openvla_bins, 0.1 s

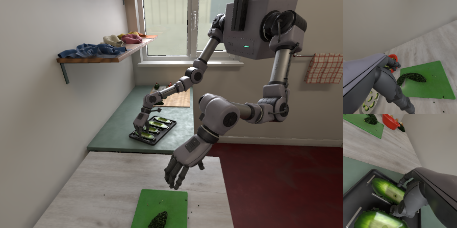R -175 129 1130, 3 88 48, -54 42 -73, 33, tips 15 13 124, 23 79 125, 5 44 68, -12 42 60, -27 38 56. L 45 185 570, 3 88 47, 93 -20 31, 96, tips 15 12 123, 26 -105 124, 5 -106 125, -16 -106 122, -40 -102 103. Base. Camera 674, -3 -88 -47

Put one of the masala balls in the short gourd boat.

128 124 126 128 128 128 88 128 128 128 128 128 128 128 128 129 128 128 128 128 128 129 128 128 128 128 128 128 255 128 128 128 128 128 128 128 128 128 128 128 128 128 128 128 128 128 128
